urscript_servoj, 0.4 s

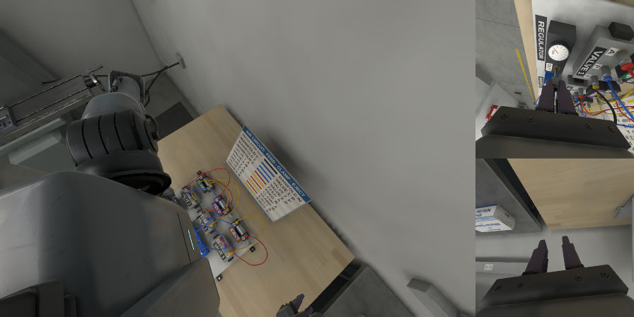R joints -49 22 -5 130 7 -38 4, 299 -276 216, 68 1 -73, -18 97 -16, 31. L joints -6 67 -112 106 35 -2 2, -73 240 100, 15 -55 -82, 97 26 0, 12. Torso joints 737. Base. Head 68 69. Camera 181 52 964, 14 34 -93, 93 -37 0
servoj([-0.8570, 0.3919, -0.0888, 2.2696, 0.1215, -0.6569, 0.0734]) # right
rq_move(172) # right
servoj([-0.1119, 1.1668, -1.9475, 1.8495, 0.6110, -0.0332, 0.0378]) # left
rq_move(223) # left
set_torso([0.737])
set_base([0.000, 0.000, 0.0000])
set_head([1.1864, 1.2007])

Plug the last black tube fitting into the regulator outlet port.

servoj([-0.8585, 0.3951, -0.0848, 2.2706, 0.1184, -0.6569, 0.0775]) # right
servoj([-0.1181, 1.0927, -1.9229, 1.7362, 0.5961, -0.0119, 0.0845]) # left
rq_move(255) # left
set_base([0.000, 0.000, -0.0001])
set_head([1.1851, 1.2006])
